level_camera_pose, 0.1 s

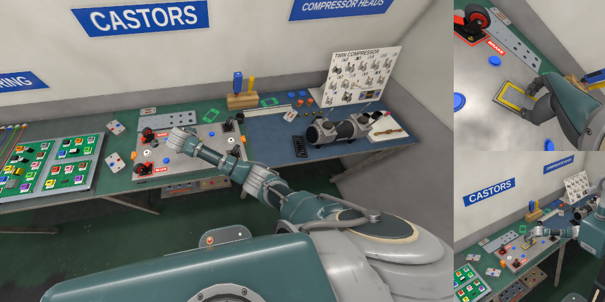R -189 643 403, 6 100 2, -16 -1 99, 33, tips 15 22 124, 23 68 124, 6 74 125, -10 43 56, -22 42 51. Base. Head -10 60. Camera 719, 0 87 49, 100 0 0
R453661351506600502484499599033t500500500i500500500m500500500r500500500l500500500 B500500500 E500500

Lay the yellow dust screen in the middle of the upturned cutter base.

R452661350506600502484499599019t500506499m500496499 E501500
